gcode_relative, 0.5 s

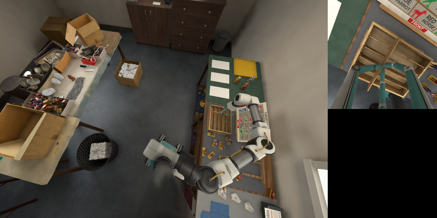R 637 -308 101, -6 -2 -100, -95 -30 6, 3, tips 0 -6 200, 8 5 200, -8 5 200. Base. Head 30 69. Camera 41 19 1134, 31 18 -93, 50 -87 -1

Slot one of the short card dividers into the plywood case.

G91 G1 X0.5 Y-0.1 Z-18.8 A0.0 B0.0 C0.0 S0.0
